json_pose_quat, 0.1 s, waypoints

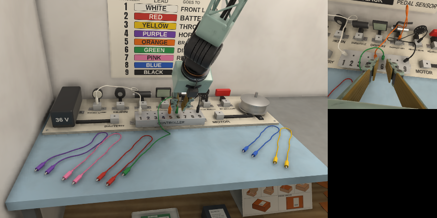R 712 546 957, 55 1 -84, -1 -100 -2, 26. Base. Camera -120 771 1414, 86 -17 -49, -16 -99 6
{"arm": {"position": [0.712, 0.546, 0.957], "rotation": [0.007, -0.959, 0.009, -0.285], "gripper": 0.026}, "base": [0.000, 0.000, 0.000]}

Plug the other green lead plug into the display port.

{"arm": {"position": [0.696, 0.553, 0.971], "rotation": [0.015, -0.970, 0.030, -0.240]}}
